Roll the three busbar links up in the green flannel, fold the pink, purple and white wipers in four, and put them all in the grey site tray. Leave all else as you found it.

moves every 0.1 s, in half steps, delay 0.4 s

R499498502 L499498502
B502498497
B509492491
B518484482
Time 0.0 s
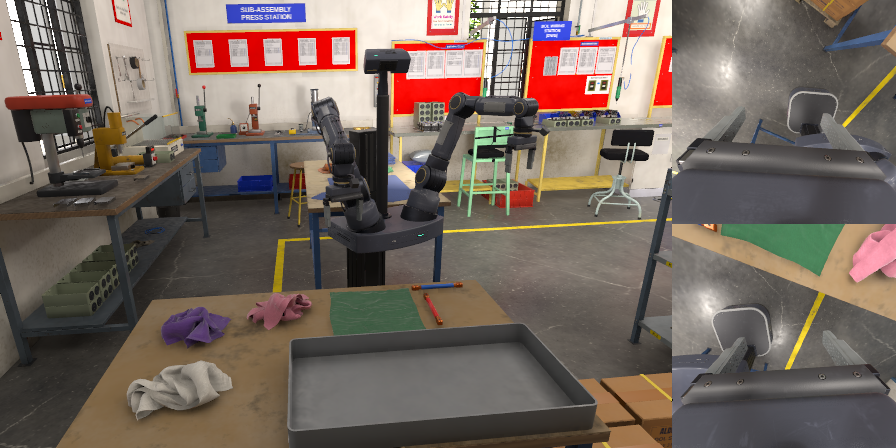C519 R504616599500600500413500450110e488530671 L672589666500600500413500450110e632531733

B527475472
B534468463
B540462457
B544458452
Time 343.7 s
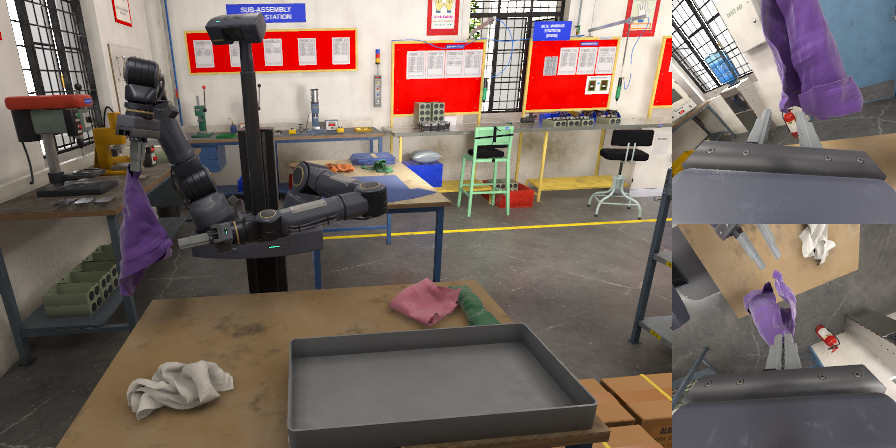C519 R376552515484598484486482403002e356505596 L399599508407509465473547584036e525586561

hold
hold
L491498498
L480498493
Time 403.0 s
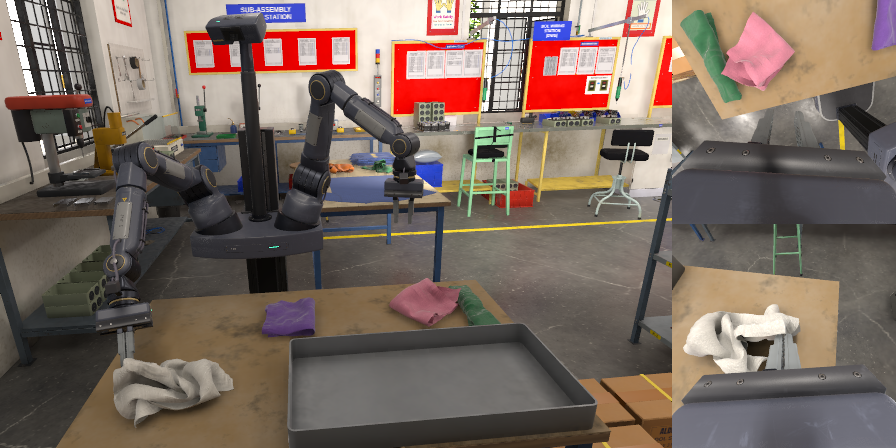C519 R386645449525570433407499464001e363550543 L549605564500600499403500525030e493506602

R509432537504486532500 L466498477483520508500
R509432537504486532500 L465498474480522509500
R508434535505484528500 L460498473480522509500
R508434535506484525500 L456498470478522511500
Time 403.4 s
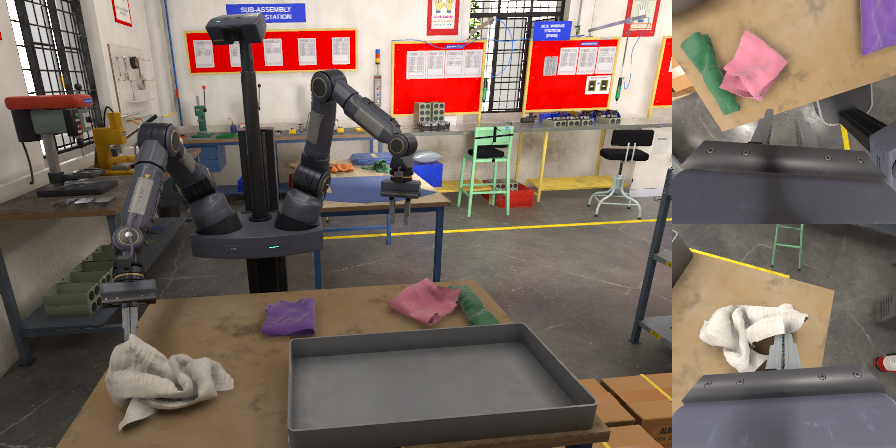C519 R387632454518575437411486457001e379537549 L545605561496600492405499532030e494505606

R507436535506484523500e542472545 L455498468478524511500
R508436535505486521500 L453498468478524511500
R507436535506484517500 L454498470480524511500
R508436535508482517500 L454498470481522513500
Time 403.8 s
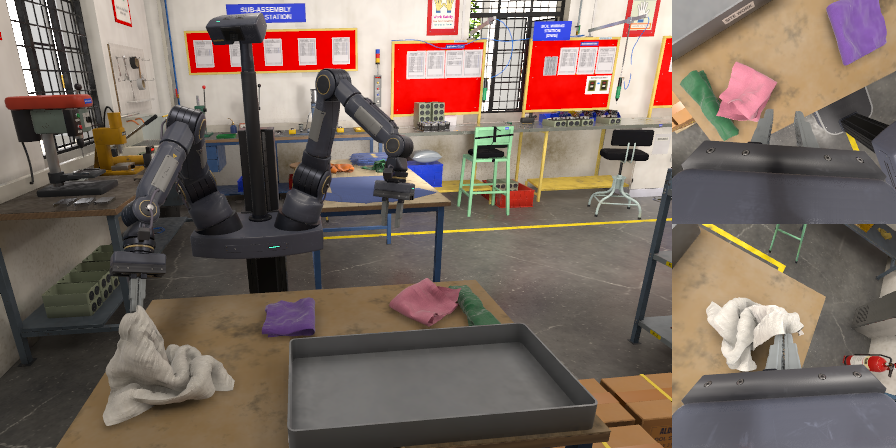C519 R389620461510579440419471449001e395528559 L539605556489598481411499545030e497505612

R507436537508482517500 L452498471481520513500
R508438535506482517500 L454498472482518512500
R507436537508482517500e528488539 L452498473485518514500
R507438535508482515500e531494536 L448498472485518516505
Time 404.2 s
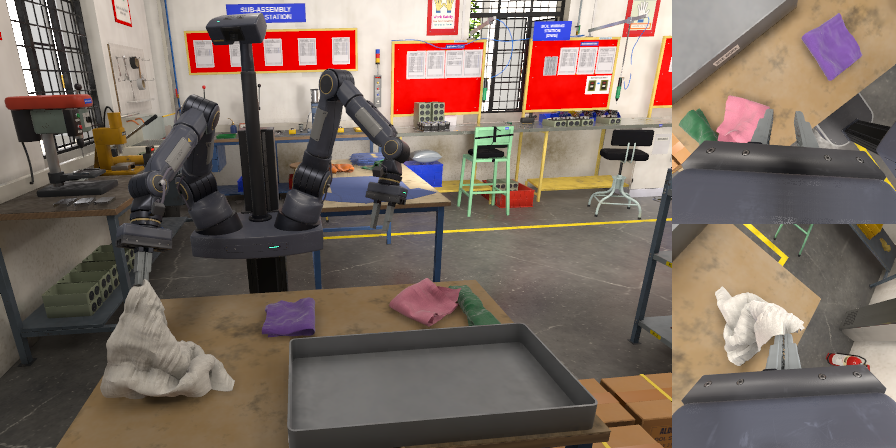C519 R391605469504583445432462438001e403522569 L528605548475592469421499561030e500505614

R508438535510482514500e533496533 L443498467486518518500
R507440535510482514500e524496529 L436498466486520518500
R506442534510480514500e525500525 L431498463484520520500
R504446532507482513500e518500522 L427500464485520522509
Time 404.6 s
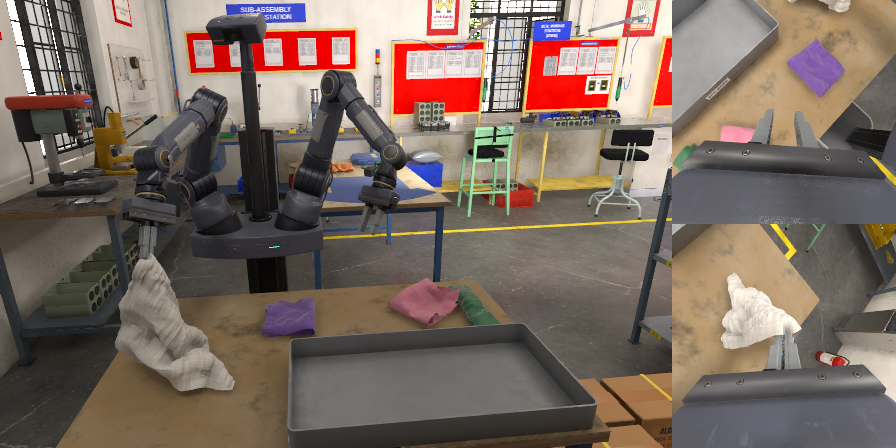C519 R393593476500586450445458428001e407518578 L519605542462585463430500571030e501506611

R506444532507482513500e513498519 L425498463485520524500
R504444532510482514500e514500515 L425498461487520524500
R502442534512480516500e515502511 L423498461487520524500
R502442534512478516500e514504507 L425498463487520524505
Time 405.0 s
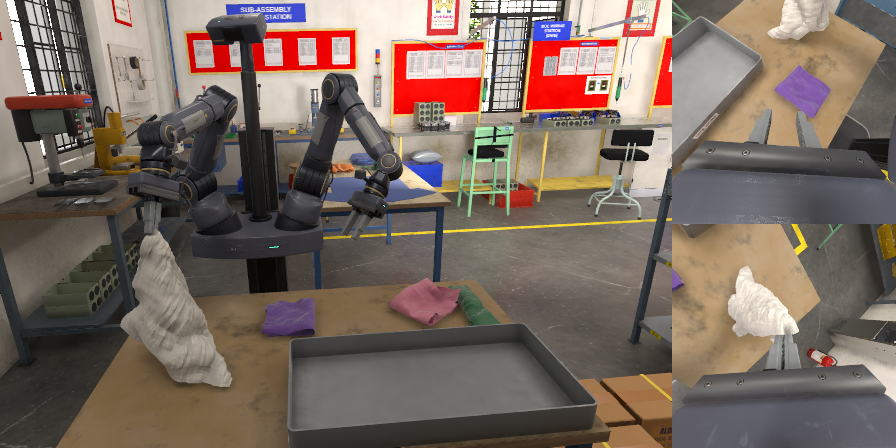C519 R395582482498589455458458420001e412517584 L508605535448576461439499579035e502508605

R502442534512478514500e506500507 L430498466487520522500
R502442533512480514500e505502503 L432498467487518522500
R501446531512482514500e506504499 L437498470488516519500
R501452529511482512500e504504499 L442498473492514516500
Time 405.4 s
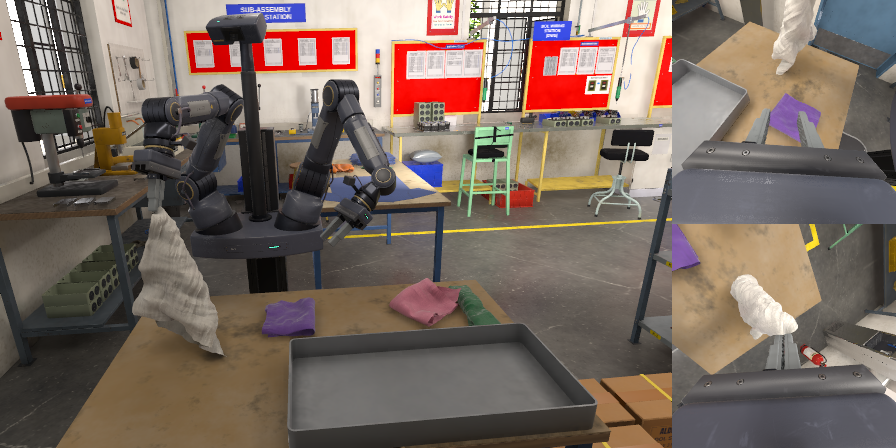C519 R396569489494592461476461411001e415516589 L490606526429560464453497588044e503513595

R502456526511482510500e505504497 L451498477493512514500
R499464523508486508500e509508494 L461498483493510512506
R500474516506490507500 L472498488494506510500
R499484513503494503500 L482498494498504507500
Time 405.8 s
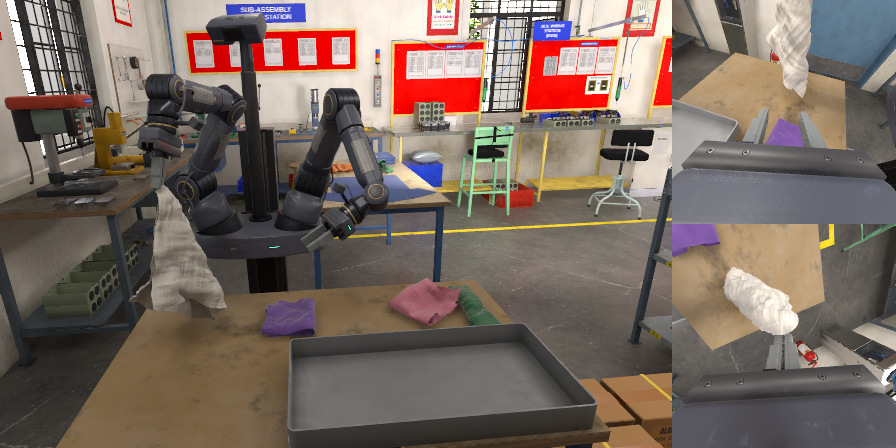C519 R397558495490594467492467406001e417517590 L477606519417546470465499594044e504519585

R498490507502496501500 L491498498
L494498501
hold
hold
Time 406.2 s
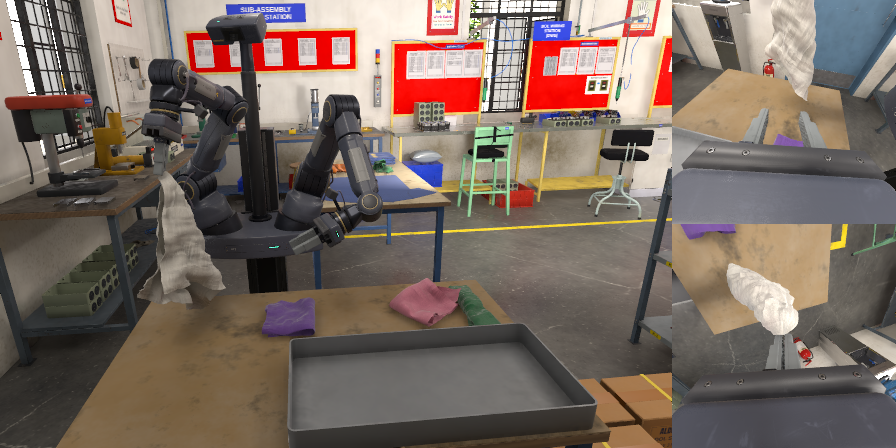C519 R397551499488595471502471404001e418518590 L470606516412539473471500596044e503523579

hold
hold
hold
hold
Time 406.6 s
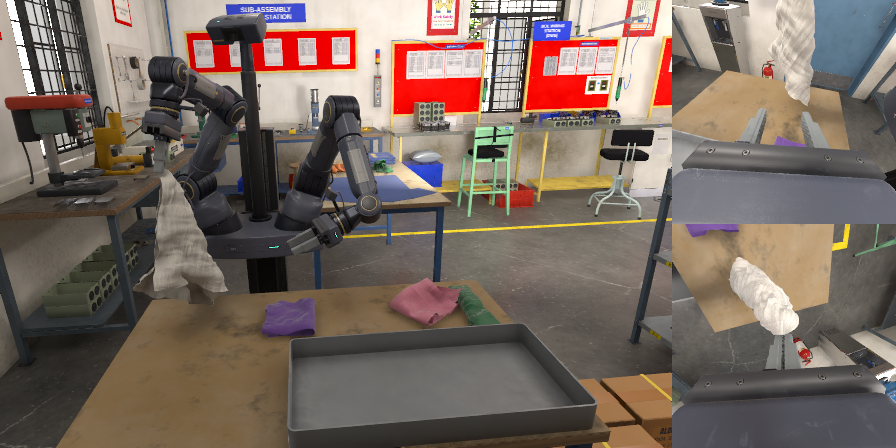C519 R397550499488595472504472404001e418517590 L469606515411537474472500596050e503524578

R497500503
hold
hold
hold
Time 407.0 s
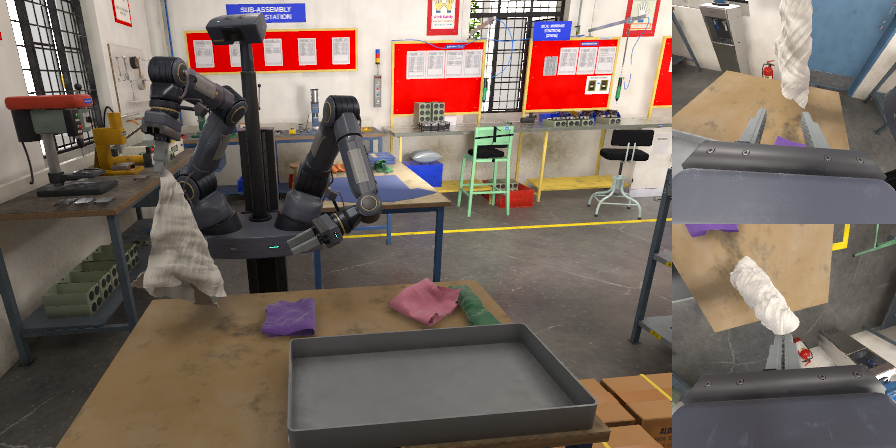C519 R397550499488595472504472404001e418517590 L469605515411537474472500596050e503523578

hold
hold
hold
hold
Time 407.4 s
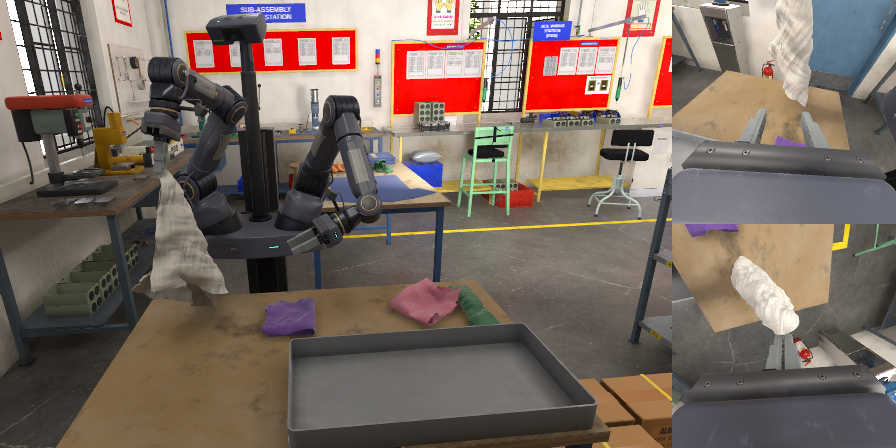C519 R397551499488595472504472404001e418517590 L469605515411537474472500596050e503523578

hold
hold
hold
hold
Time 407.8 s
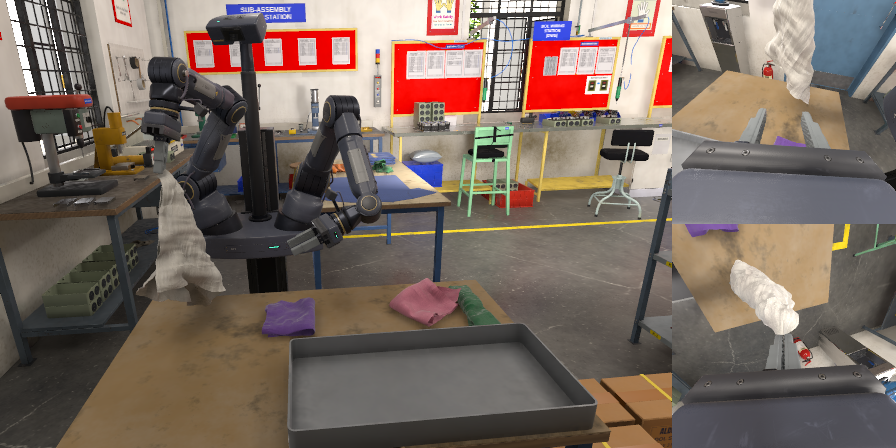C519 R397551499488595472504472404001e418517590 L469605515411537474472500596050e503523578

hold
hold
hold
hold
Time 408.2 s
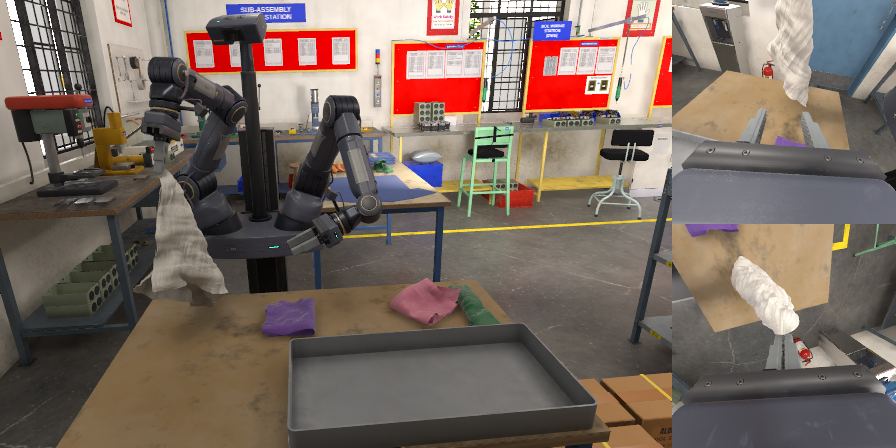C519 R397551499488595472504472404001e418517590 L469605515411537474472500596050e503523578

hold
hold
hold
hold
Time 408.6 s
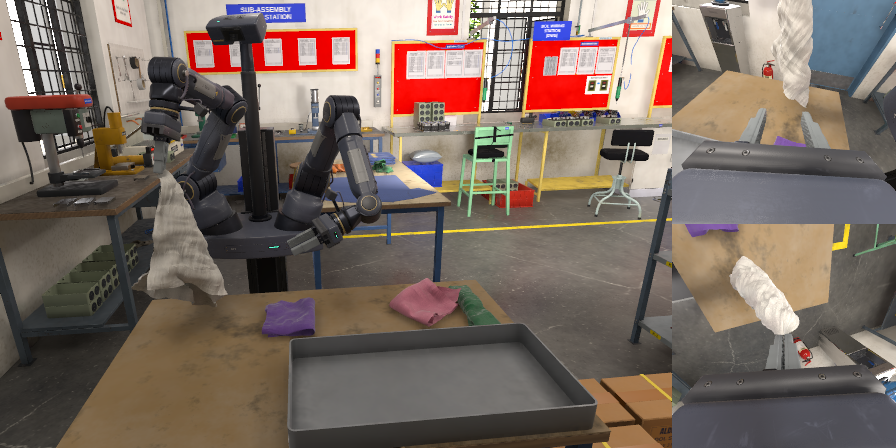C519 R397551499488595472504472404001e418517590 L469605515411537474472500596050e503523578

hold
hold
hold
hold
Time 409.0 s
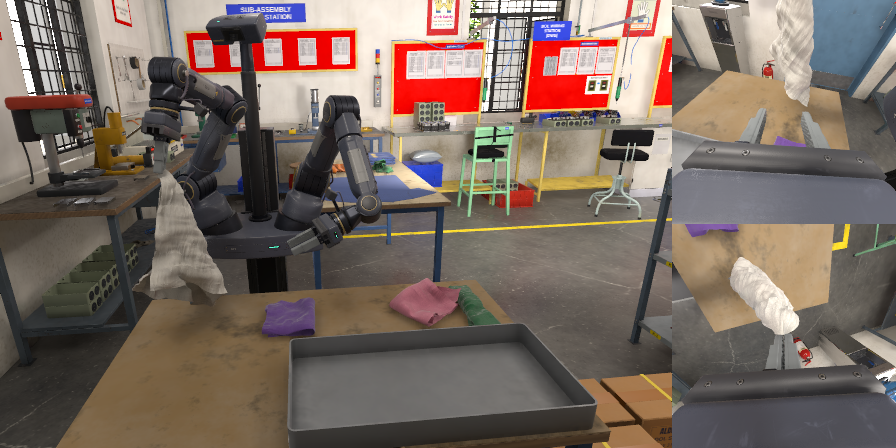C519 R397551499488595472504472404001e418517590 L469605515411537474472500596050e503523578

hold
hold
R499498502500498500500
R499498502500496500500
